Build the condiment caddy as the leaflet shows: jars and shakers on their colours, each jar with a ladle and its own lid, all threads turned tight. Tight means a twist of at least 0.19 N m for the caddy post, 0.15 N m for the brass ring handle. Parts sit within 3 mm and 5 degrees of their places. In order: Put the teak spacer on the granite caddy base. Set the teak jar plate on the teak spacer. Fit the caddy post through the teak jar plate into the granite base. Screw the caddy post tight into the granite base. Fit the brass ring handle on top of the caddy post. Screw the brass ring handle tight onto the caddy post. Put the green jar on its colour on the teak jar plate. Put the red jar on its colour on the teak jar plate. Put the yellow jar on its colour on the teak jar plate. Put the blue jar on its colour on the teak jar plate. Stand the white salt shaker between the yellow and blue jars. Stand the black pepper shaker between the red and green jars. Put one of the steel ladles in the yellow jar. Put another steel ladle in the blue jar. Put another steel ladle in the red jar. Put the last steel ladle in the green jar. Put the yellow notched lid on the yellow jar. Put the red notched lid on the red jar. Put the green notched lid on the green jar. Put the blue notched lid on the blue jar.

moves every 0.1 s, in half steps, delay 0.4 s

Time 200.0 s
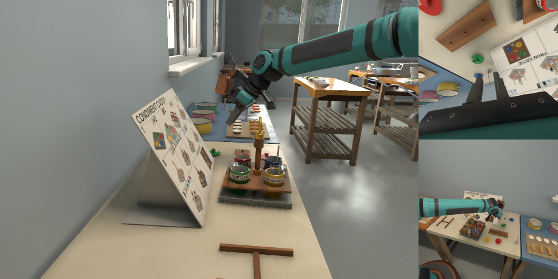C518 R517564498451585521461500408024

R396514554501488504500
R416512545500490502500
R444510533500492502500
R464508522
R481504510
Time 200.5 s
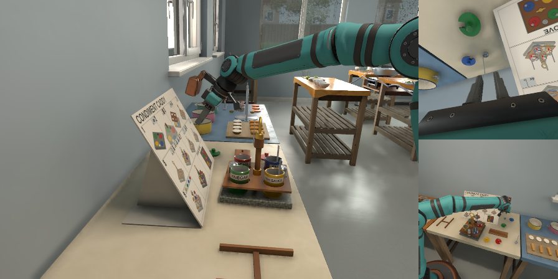C518 R487568516445583513478501402024

hold
hold
R502498498
hold
hold
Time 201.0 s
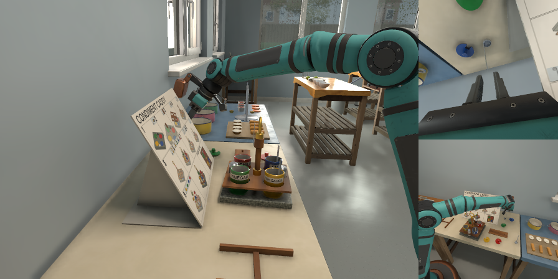C518 R476570522444582510482500402024

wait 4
R501496496
hold
hold
hold
R502508498500506500500
R504522497500510500500
R504542497500510500500
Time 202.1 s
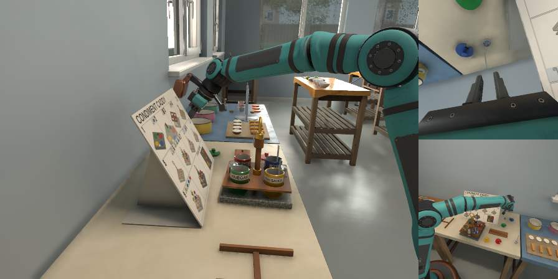C518 R476570522444582511482500402024

R502552498
R502548498
R501536498
hold
R501506498
hold
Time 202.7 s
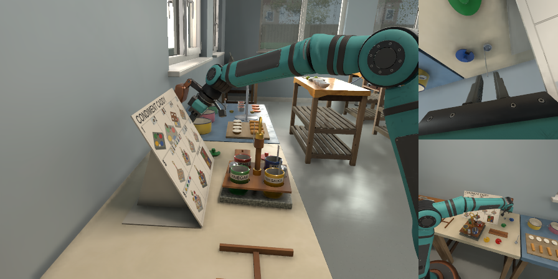C518 R476577522444582513477500403024

R501498498500500500476
hold
hold
hold
hold
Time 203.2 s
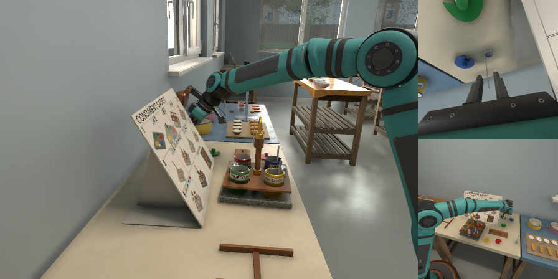C518 R476582521444582513477500403024

hold
R506484499
R512470497500496502500
R531456493500488502500
R550448486500478500500
